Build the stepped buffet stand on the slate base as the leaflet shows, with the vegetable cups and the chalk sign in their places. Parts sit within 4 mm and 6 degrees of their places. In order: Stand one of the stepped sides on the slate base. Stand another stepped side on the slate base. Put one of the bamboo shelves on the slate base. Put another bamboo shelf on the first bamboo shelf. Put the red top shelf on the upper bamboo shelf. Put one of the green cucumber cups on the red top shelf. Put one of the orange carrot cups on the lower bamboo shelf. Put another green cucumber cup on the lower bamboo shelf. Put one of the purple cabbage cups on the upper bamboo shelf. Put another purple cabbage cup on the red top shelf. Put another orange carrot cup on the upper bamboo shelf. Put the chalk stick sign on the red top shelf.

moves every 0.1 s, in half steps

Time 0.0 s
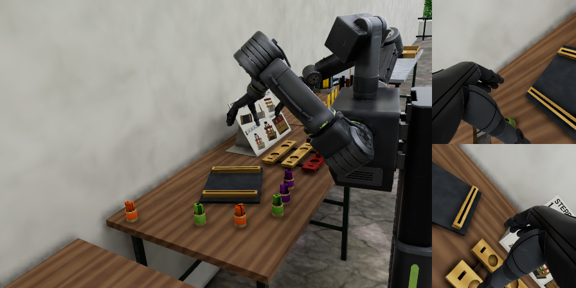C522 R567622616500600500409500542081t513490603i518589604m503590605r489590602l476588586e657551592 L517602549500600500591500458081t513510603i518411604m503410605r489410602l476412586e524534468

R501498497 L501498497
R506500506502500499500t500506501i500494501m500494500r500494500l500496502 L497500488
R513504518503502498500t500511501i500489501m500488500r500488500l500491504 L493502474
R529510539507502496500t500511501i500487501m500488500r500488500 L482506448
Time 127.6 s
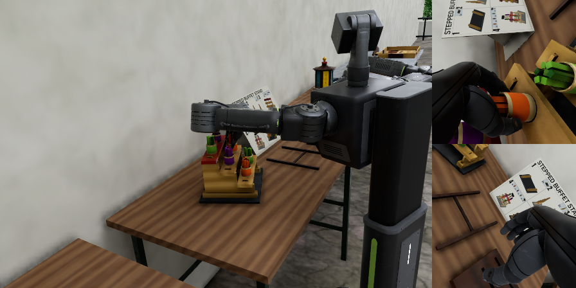C522 R633622662500600500401500515054t513506604i518573605m503573605r490573602l476575592e708592609 L506643604459591507485501401034t513486605i517439606m504440605r490445602l477444592e485583514

L501516497
hold
L501504497
hold
hold
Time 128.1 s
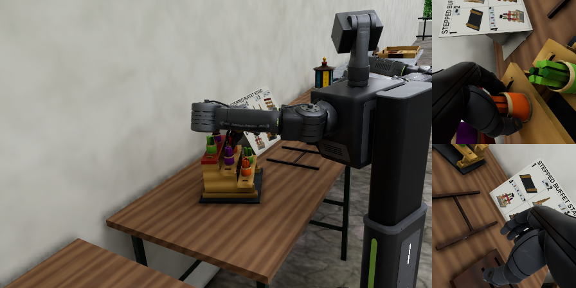C522 R634622662500600500401500515054t513506604i518573605m503573605r490573602l476575592e708592609 L506645604459591507485501401034t514486605i517439605m504440605r490445602l477444592e486583514

R504504507500504500500t500506500i500495500m500494500r500495500l500495500 Lt500493499i500505499m500503499
R512514519500508500500t500512500i500489500m500489500r500489500l500489500 L501498497t501500500i500501500m500501500
R522528540500516500500t500512500i500488500m500488500r500488500l500489500 Lt500501500i500499500m500499500r500499500l500499500
R532540560500524500500t500502500i500499500m500499500r500495500l500495499 L499496498t500501500i500498500m500498500r500498500l500498500
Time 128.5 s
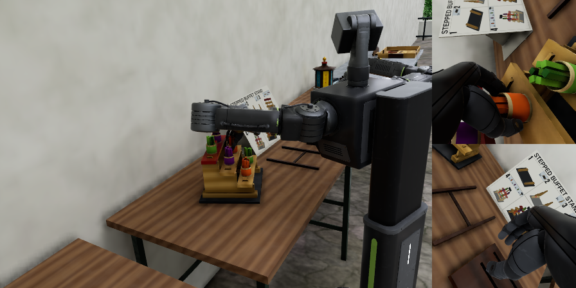C522 R636626666500600499402500520033t513517605i518562606m503562605r490562602l477564592e708592609 L506645604459591507485501401037t514488605i517437606m504439605r490445602l477443592e486583514

R541548574502530499500t500506499i500497499m500498499r500496500l500496500 L499496498t500501500i500497500m500497500r500497500l500497500
R545554580503534501500t500502500i500496500m500496500 L499492498t500502500i500497500m500497500r500496500l500496500
R546556582503534501500t500503500 L501484497t500507500i500492500m500491500r500489500l500487500
R546556582503534501500t500503500i500498500m500499500 L501470497i500492500m500491500r500488500l500486500
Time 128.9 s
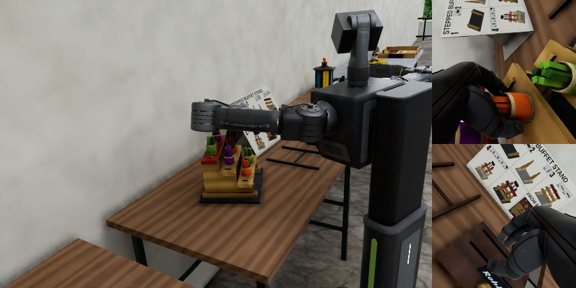C522 R643635680499600499408500539027t513519604i518559605m503559605r490559602l476561592e706592611 L506643604459591507484501401048t513492605i517431606m504432605r490437602l477434592e486583514

R544554579502534499500t500501500i500499500m500499500 L500440496t499504500i501494500r500488500l501490500
R540548572502530499500 L498410497
R530536557502524499500 L495388491500498500500r500496500l500498500
R520524537503516501500 L491380482499496498500e507444470
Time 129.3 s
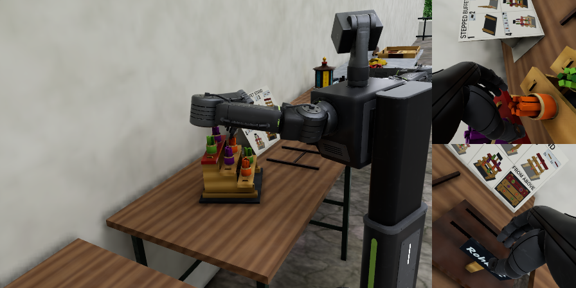C522 R650643692499600499415500553026t513520604i518558605m503559605r490559602l477561592e703591615 L506628604459591507485501401054t513494605i518427606m504428605r490427602l477426592e486577511

R512512519503510501500 L476390458500488493500
L461408433502482485500
R500498500502502499500 L445438407502474480500
L437462393502470477500
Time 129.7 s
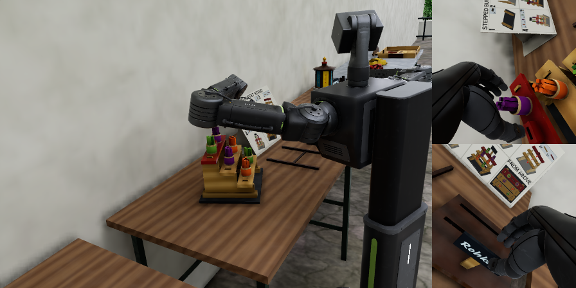C522 R651644694499600500417499556026t513520604i518558605m503559605r490559602l477561592e702591616 L499614592466594504496503400054t513494605i518427606m504428605r490427602l477425592e486573499

L432478387502466477500
L432484387504466476500
L431484385503466475500
L431484385501466476500
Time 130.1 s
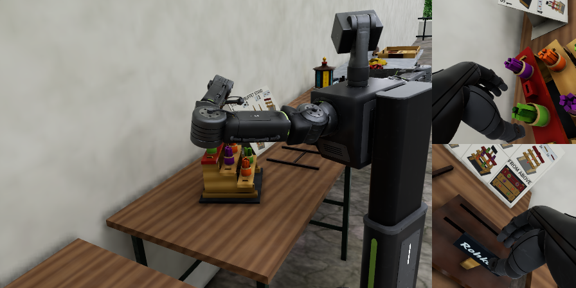C522 R651644694500600500417500556026t513520604i518558605m503559605r490559602l477561592e702591616 L488611573480598501516504401054t513494605i518427606m504428605r490427602l477425592e488580479

L430484383501466476500
L431486385502466477500
L433486391502468477500
L438488400502470480500
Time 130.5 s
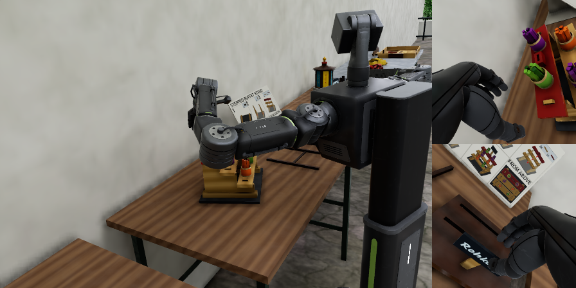C522 R650644694500600500417500556026t513520604i518558605m503559605r490559602l477561592e702591616 L477608554493600500535503406054t513494605i518427606m504428605r490427602l477425592e494588463

L453492421499476484500
L467494443500482488500
L483498468
L492498486
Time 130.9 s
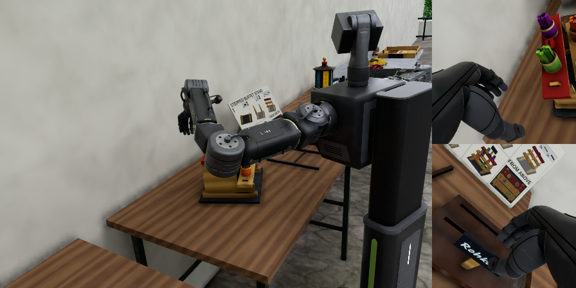C522 R650644694500600500417500556026t513520604i518558605m503559605r490559602l477561592e702591616 L472607546500600500544500410054t513494605i518427606m504428605r490427602l477425592e498591457

hold
hold
L501500497
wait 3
R500498496
hold
